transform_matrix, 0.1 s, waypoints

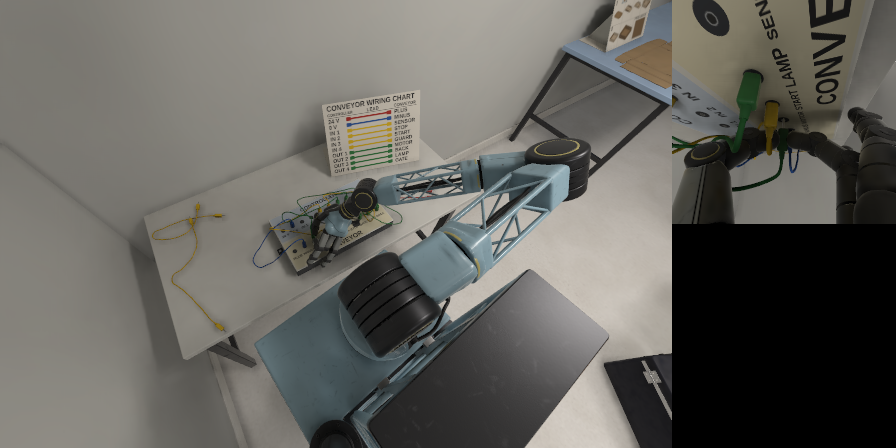R 446 -78 68, 28 58 -77, -90 43 0, 7, tips 0 -17 158, 30 92 177, 0 13 160, -30 93 177. Base. Head -37 58. Camera -5 161 970, 43 -32 -85, -60 -80 0
matrix: -0.331 -0.902 0.277 0.446 -0.695 0.431 0.575 -0.078 -0.639 -0.002 -0.770 0.068; gripper: 0.007; thumb: 0.000 -0.017 0.158; index: 0.030 0.092 0.177; middle: 0.000 0.013 0.160; ring: -0.030 0.093 0.177
base: 0.000 0.000 0.000
head: -0.646 1.009

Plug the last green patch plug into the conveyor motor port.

matrix: -0.329 -0.902 0.280 0.446 -0.697 0.432 0.572 -0.078 -0.637 -0.007 -0.771 0.066; gripper: 0.000; thumb: 0.000 -0.007 0.152; index: 0.030 0.093 0.177; middle: 0.000 -0.002 0.152; ring: -0.030 0.094 0.177
head: -0.634 1.009
